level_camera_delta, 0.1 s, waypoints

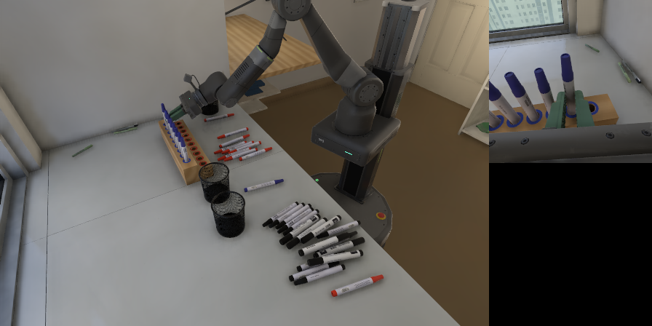R -305 572 928, -85 41 -32, -36 -1 93, 12. Base. Camera 1503, -3 65 76, 100 4 0

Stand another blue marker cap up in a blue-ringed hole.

R500506500500501499488 B500500500
